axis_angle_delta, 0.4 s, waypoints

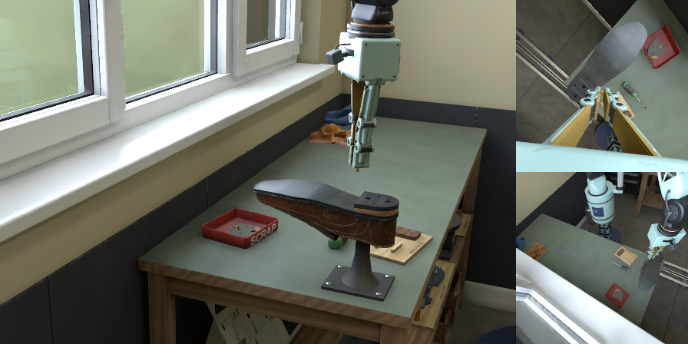R 652 539 1042, 1 0 -100, 36 -93 1, 8. Base. Camera 691 1876 1429, 12 -94 -31, -99 -13 2

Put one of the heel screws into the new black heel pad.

position: -6.5 5.4 -0.6; rotation: 0.00 0.05 1.00 11.5; gripper: 0.0
base: 0.0 0.0 0.0
